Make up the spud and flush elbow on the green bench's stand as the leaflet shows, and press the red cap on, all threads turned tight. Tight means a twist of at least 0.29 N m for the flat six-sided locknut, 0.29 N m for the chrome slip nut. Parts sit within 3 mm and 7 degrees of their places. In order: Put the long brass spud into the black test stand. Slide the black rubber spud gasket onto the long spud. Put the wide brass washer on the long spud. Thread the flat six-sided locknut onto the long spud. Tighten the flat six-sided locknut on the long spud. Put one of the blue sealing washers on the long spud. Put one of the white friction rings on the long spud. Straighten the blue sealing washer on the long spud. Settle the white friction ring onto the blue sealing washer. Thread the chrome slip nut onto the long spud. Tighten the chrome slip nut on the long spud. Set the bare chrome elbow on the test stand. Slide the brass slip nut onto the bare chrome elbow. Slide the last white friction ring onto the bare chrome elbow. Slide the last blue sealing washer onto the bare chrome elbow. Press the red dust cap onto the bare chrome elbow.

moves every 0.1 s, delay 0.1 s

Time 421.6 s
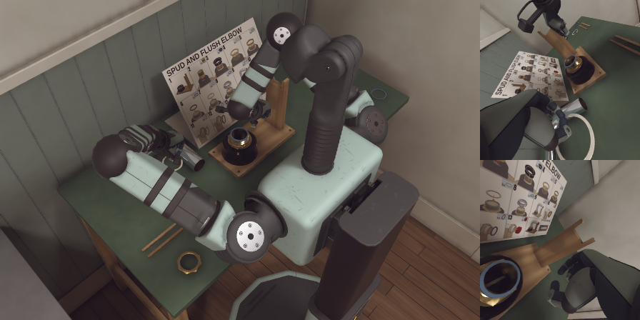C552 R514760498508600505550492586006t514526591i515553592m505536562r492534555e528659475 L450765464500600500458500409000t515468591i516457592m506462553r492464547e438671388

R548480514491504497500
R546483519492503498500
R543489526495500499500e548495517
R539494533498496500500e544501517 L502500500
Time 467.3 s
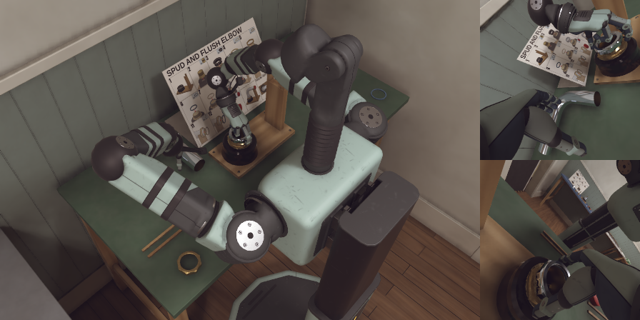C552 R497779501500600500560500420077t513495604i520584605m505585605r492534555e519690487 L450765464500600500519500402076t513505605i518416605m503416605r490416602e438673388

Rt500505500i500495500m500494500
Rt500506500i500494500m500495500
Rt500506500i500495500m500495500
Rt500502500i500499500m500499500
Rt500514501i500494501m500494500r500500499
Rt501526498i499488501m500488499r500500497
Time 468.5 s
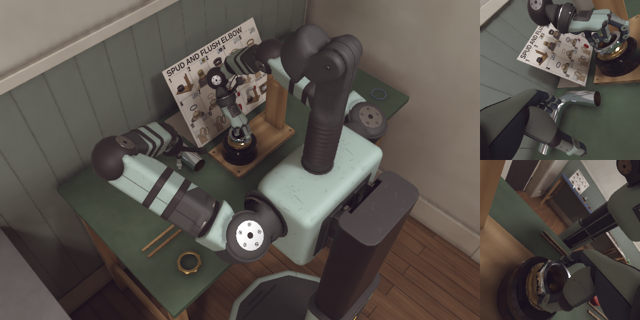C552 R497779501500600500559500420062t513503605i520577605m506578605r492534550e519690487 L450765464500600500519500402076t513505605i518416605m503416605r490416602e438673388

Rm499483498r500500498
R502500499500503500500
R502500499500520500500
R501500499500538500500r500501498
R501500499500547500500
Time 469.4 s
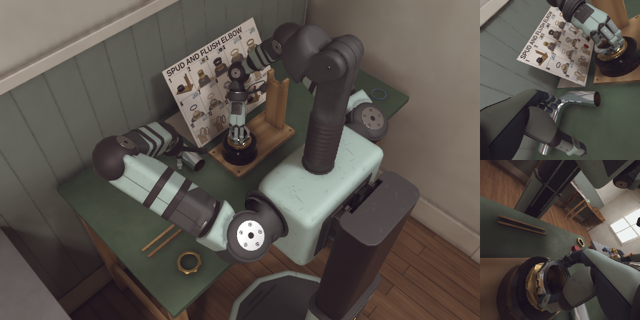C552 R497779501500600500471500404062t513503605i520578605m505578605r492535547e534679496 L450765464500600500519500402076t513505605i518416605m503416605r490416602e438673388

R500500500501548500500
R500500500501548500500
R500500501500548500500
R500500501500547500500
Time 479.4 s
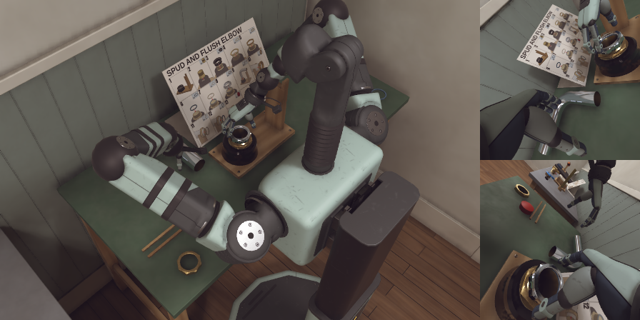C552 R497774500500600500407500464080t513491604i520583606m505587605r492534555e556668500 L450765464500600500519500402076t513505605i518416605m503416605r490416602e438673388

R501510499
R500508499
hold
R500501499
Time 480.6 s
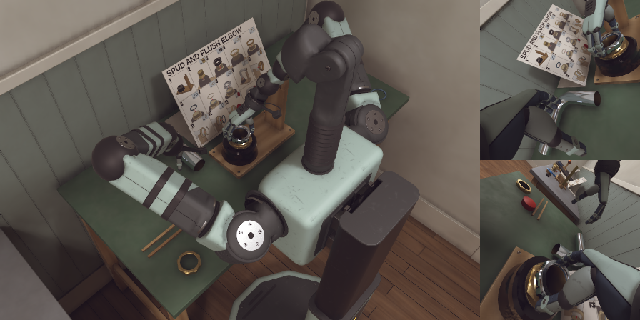C552 R497779500500600500407500464069t513499605i520581605m505581605r492534555e554671502 L450765464500600500519500402076t513505605i518416605m503416605r490416602e438673388

Rt500503500i500496500m500495500
Rt500499500i501500500m500499500
Rt500512501i500495501m500494500r500500499
Rt501525499i499489501m500489499r500500498
Rt502534496i499484500m500484498r500500497
Rt502532496
Ri499483500m500483498r500500498
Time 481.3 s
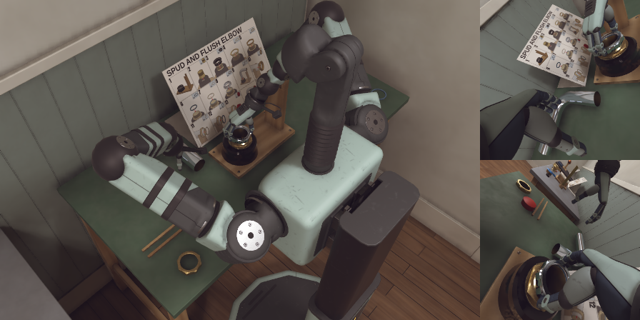C552 R497779500500600500407500464062t513503605i520578606m505578605r492534552e554671502 L450765464500600500519500402076t513505605i518416605m503416605r490416602e438673388

Rr500500498
Rr500500498
R500499499500504500500
R500499499500522500500r500500498
R501499499500537500500
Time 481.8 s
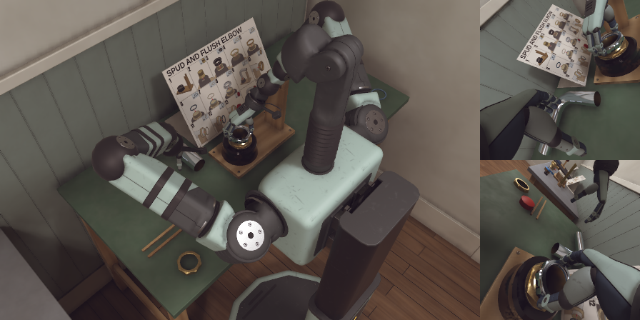C552 R497779500500600500404500470062t513503605i520577606m506578605r492534550e554671502 L450765464500600500519500402076t513505605i518416605m503416605r490416602e438673388

R502499499500528500500
Rm499483498r500501498
hold
Rt505531496
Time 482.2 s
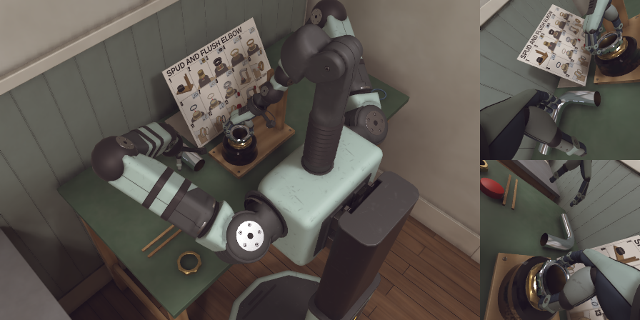C552 R497779500500600500400500502062t511503605i520577606m506578605r492535548e555670501 L450765464500600500519500402076t513505605i518416605m503416605r490416602e438673388

R501499499500504500500
R501500499500522499500t505531496r500501500
R501500499501537499500e484494491
R502499499501527500500
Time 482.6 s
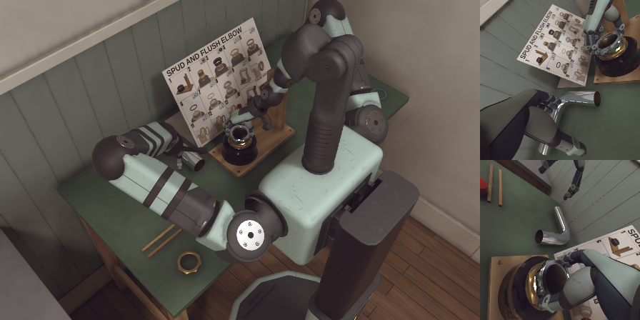C552 R497779500500600500405500530062t511503605i521577606m506579605r492535547e552668499 L450765464500600500519500402076t513505605i518416605m503416605r490416602e438673388

R502499500501511500500t507531496
hold
Rt511531496m498481498r500501499
R502499500500504500500
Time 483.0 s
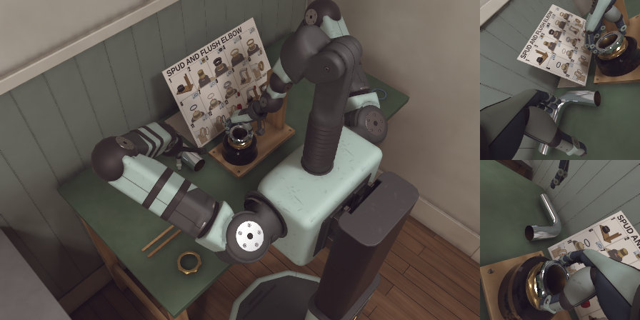C552 R497779500500600500408499538062t509504605i521577606m507579605r492536547e551668498 L450765464500600500519500402076t513505605i518416605m503416605r490416602e438673388

R502500500500519499500
R502500499500531499500e473499488
R501500499500524499500t512531495i496484499m497481497
R502500500
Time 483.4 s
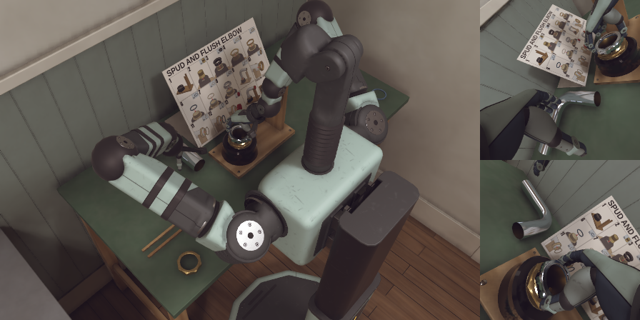C552 R497779500500600500421500561062t507504605i522577606m508580606r492537546e545667495 L450765464500600500519500402076t513505605i518416605m503416605r490416602e438673388

R503500501500504500500t517531496m496479497
hold
Rt518532496
R502500500500502499500t512525498i497488500m497485498
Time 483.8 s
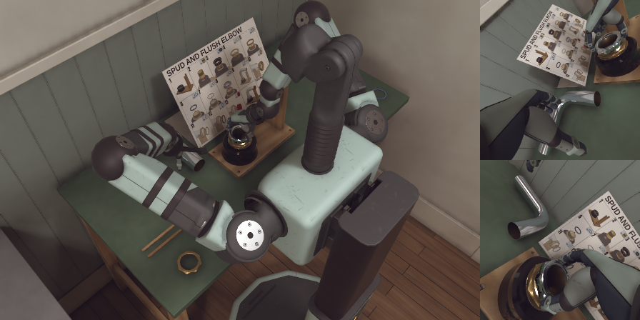C552 R497779500499600500423499564062t508503605i521577605m508580605r492537546e544667495 L450765464500600500519500402076t513505605i518416605m503416605r490416602e438673388

R502500499500498499500t505508500i499496500m499495500
R501499499500494500500t499500500i500501500m500501500
R501499499500496500500t499499500
R501498499t499499500
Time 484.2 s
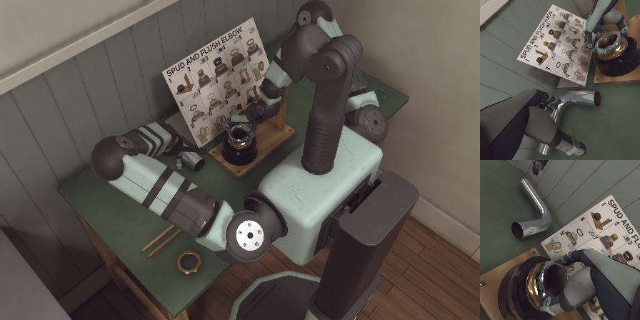C552 R497779500500600500419500558066t509501604i521579605m508581605r492537546e546667496 L450765464500600500518500402076t513505605i518416605m503416605r490416602e438673388

R500492499i500500501m500501500
R500484499t500497500i500502500m500503500
R501481499500500500500t501493500i500506500m500507500r500499503e511488496
R501483499t503491499i499507499m499506500r500498505
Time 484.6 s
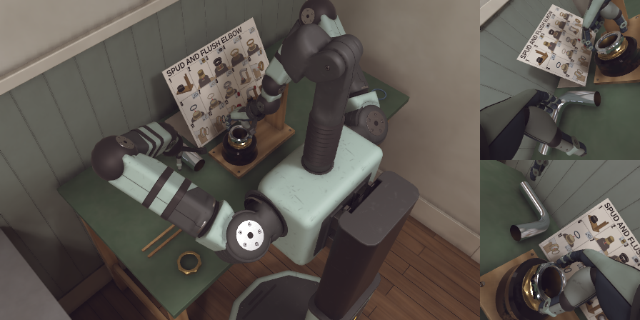C552 R497774500500600500419500559073t508498604i521582606m508585605r492536547e549663494 L450765464500600500519500402076t513505605i518416605m503416605r490416602e438673388

R501490500t504494500m498503500r500498506
Rm498500500r500499505
Rr500499504
Rt501500500m499499500
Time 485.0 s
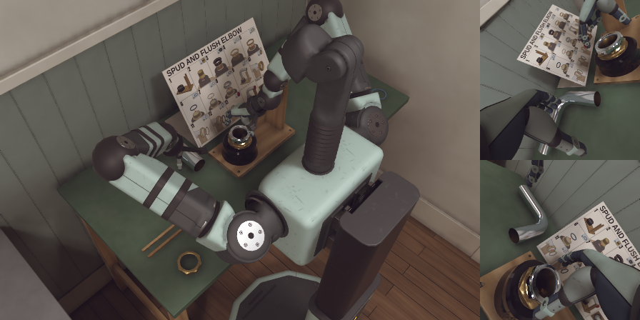C552 R497771500500600500419500559080t511491604i520586605m506588605r492534553e550661494 L450765464500600500519500402076t513505605i518416605m503416605r490416602e438673388

R500499499
Rr500500501
hold
hold
L493503504500497500500
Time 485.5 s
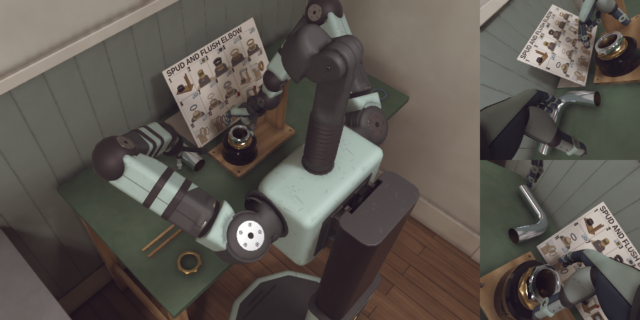C552 R497771500500600500419500559080t512492604i520586605m505587605r492534555e550661494 L450765464500600500519500402076t513505605i518416605m503416605r490416602e438673388

L483507509500493500500
L472511515500489500500
L464515520500486500500e499520517
L460517523500484500500e500524521
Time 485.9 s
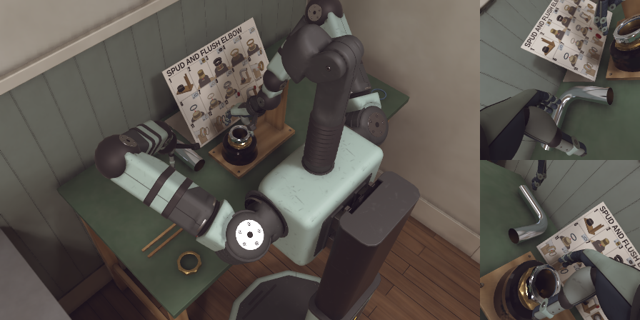C552 R497771500500600500419500559080t512491604i520586605m505587605r492534555e550661494 L441769469500600500530500405076t513505605i518416605m503416605r490416602e438675391

L457518524500483501500e503526524
L457518524501482501500
L457518523501482500500
L459517523501483500500
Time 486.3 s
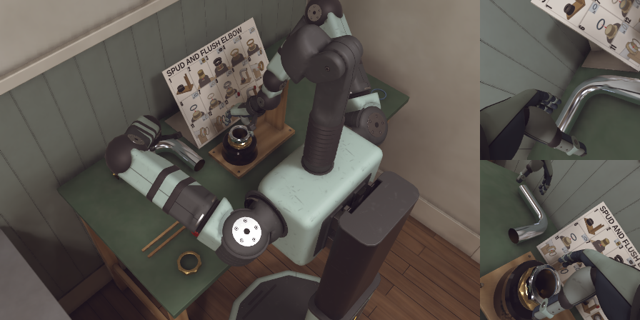C552 R497771500500600500419500559080t512491604i520586605m505587605r492534555e550662493 L422778480500600500554500416076t513505605i518416605m503416605r490416602e439686401

L463516521500485501500
L473511515500489501500
L482507510501492501500
R501499498 L491503504
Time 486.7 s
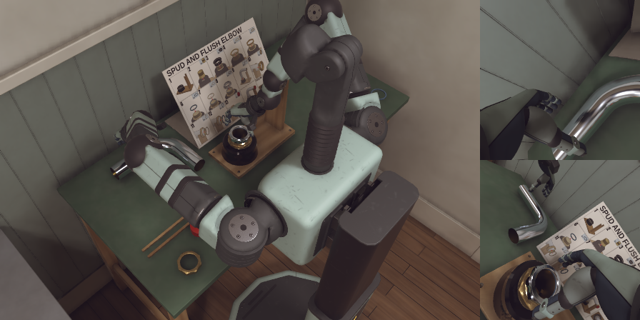C552 R497771500500600500419500559080t512491604i520586605m505587605r492534555e550661493 L407784489500600500570500429076t513505605i518416605m503416605r490416602e445701413

L498500500
L500498498500500500500
hold
L501499499
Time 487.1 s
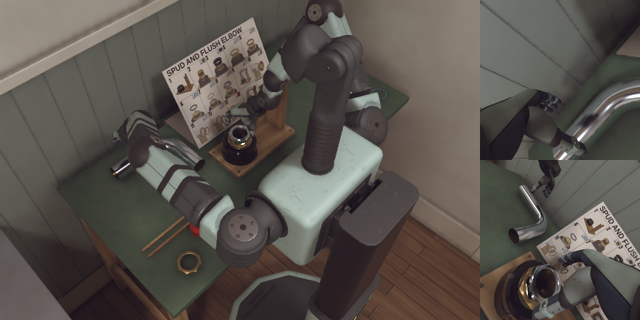C552 R497771500500600500419500559080t512491604i520586605m505587605r492534555e550661493 L406784489500600500571500430076t513505605i518416605m503416605r490416602e446702414

hold
hold
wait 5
L501507499
L501516499
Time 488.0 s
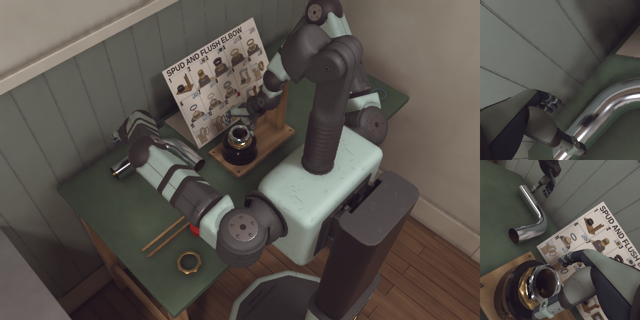C552 R497771500500600500419500559080t512491604i520586605m505587605r492534555e550661493 L406785489500600500571500430076t513505605i518416605m503416605r490416602e446702414

L501521499
L501522498500499500500
L501522498
L501521499
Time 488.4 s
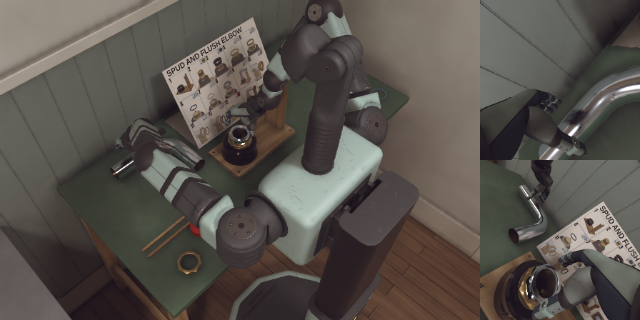C552 R497771500500600500419500559080t512491604i520586605m505587605r492534555e550661493 L406795489500600499572500430076t513505605i518416605m503416605r490416602e448710416

L501519499
L500515498
L501508498
L501502498
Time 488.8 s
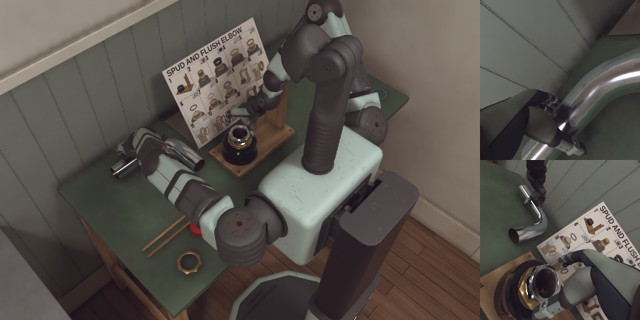C552 R497771500500600500419500559080t512491604i520586605m505587605r492534555e550661493 L406802489500600499571500430076t513505605i518416605m503416605r490416602e450717417

L500498498501500500500
hold
hold
Li500502500m500501500r500501500
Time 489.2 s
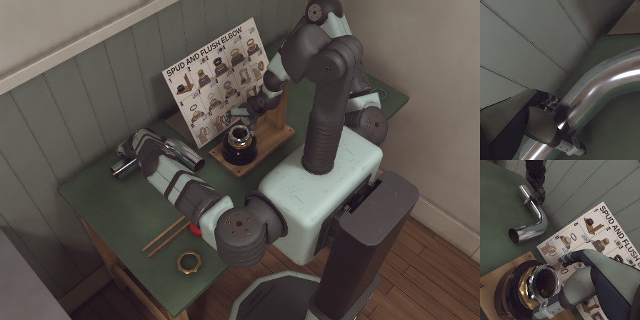C552 R497771500500600500419500559080t512491604i520586605m505587605r492534555e550661493 L406802489500600500571500430076t513505605i518417605m503416605r490417602e450717417

Lt500496500i500506500m500504500r500504500
hold
Li500505500m500505500r500504500
Lt500497500i500505500m500505500r500504500
L501499499t500497500i500506500m500505500r500504500
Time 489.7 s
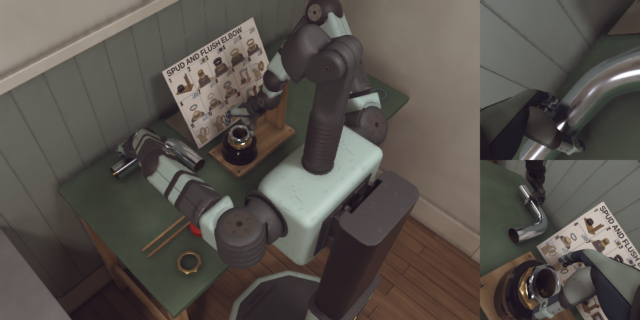C552 R497771500500600500419500559080t512491604i520586605m505587605r492534555e550661493 L406802489500600500571500430065t513500605i517424605m503422605r490422602e450717417

Lt500497500i500505500m500505500r500504500
Lt500497500i500505500m500505500r500505500
Lt500497500i500505500m500505500r500505500
Li500505500m500505500r500505500
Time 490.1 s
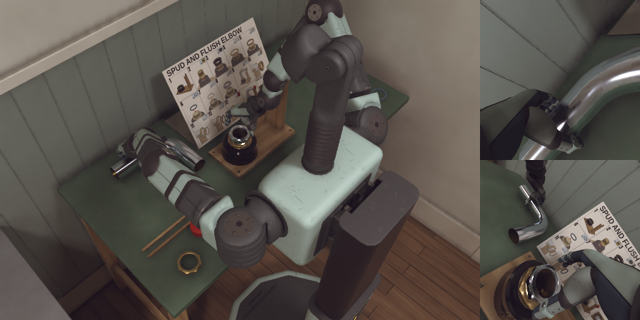C552 R497771500500600500419500559080t512491604i520586605m505587605r492534555e550661493 L406802489500600500571500430055t513497605i517431605m503428605r490427602e450717417

Lt500502500i500505500m500505500r500505500
L501499498i500505500m500505500r500505500
Li500505500m500505500r500505500
Lt500502500i500505500m500505500r500505500
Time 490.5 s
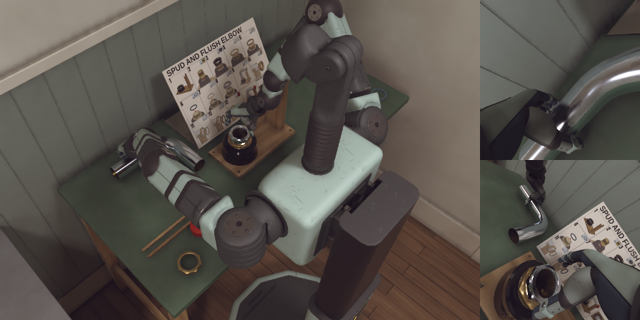C552 R497771500500600500419500559080t512491604i520586605m505587605r492534555e550661493 L406802489500600500571500430050t513498605i517437605m504434606r490433602e450717417

Li500505500m500505500r500505500
Lt500502500i501500500m500505500r500505500
Lt500502500i500499500m500505500r500505500
Lm500506500r500505500
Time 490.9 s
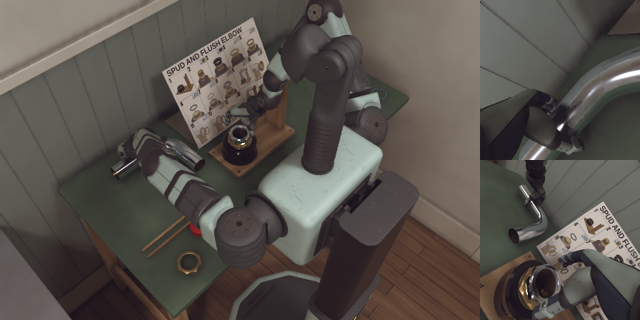C552 R497771500500600500419500559080t512491604i520586605m505587605r492534555e550661493 L406802489500600500572500430049t512500605i518439605m504439606r490439602e450717417

Lt500502500i500501500m500501500r500506500
Lt500492501i500505499m500502499
Lt501478500i500512497m500504497r500503499
Lt502466497i499516495m500508496r500506498
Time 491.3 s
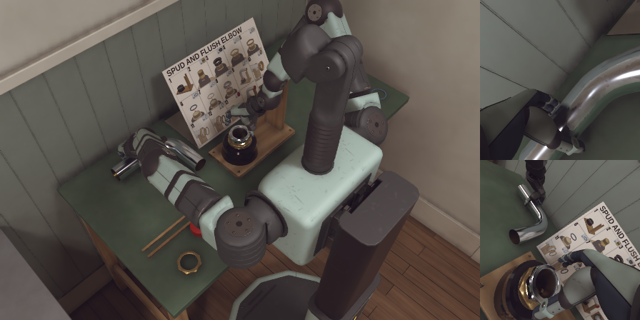C552 R497771500500600500419500559080t512491604i520586605m505587605r492534555e550661493 L406802489500600500571500430046t512500605i518441605m504442605r490442603e450717417

Lm500508497r500507498
Li499516496m500511497
hold
Lt500472497i500517495
hold
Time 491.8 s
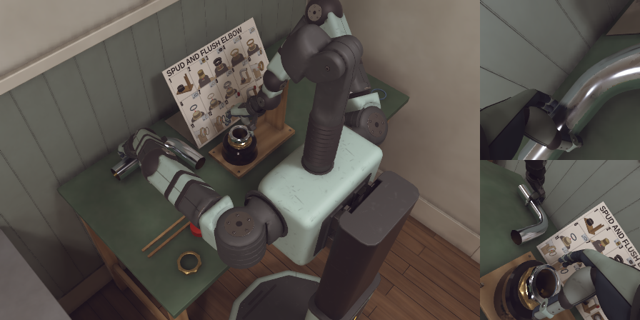C552 R497771500500600500419500559080t512491604i520586605m505587605r492534555e550661493 L406802489500600500571500430041t513496605i517443605m503443605r489443603e450717417

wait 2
Re504505507
Re514513516
R500500499e521520522
Re522524522 Lt499471497i500516495m501509497r501507498
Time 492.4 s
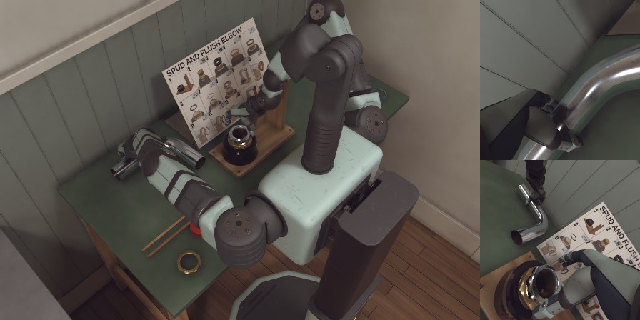C552 R497771500500600500419500559080t512491604i520586605m505587605r492534555e553664496 L406802489500600500571500430041t513496605i517443605m503443605r489443603e450717417

Re521526520
Re519526517
Re517526515
Re514527513
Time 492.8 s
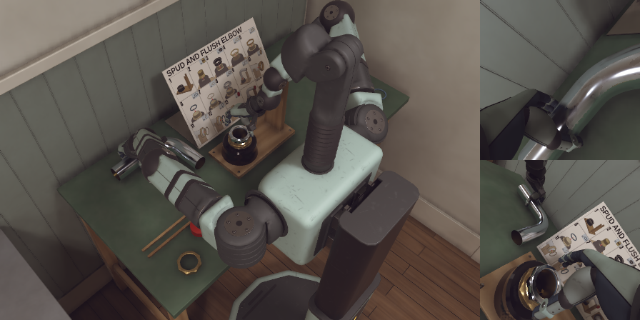C552 R497771500500600500419500559080t512491604i520586605m505587605r492534555e563674505 L406802489500600500571500430041t513496605i517443605m503443605r489442603e450717417

R500499498e514528512 Lt498471496
R500499498e512529510
Re511527508
Re508526506
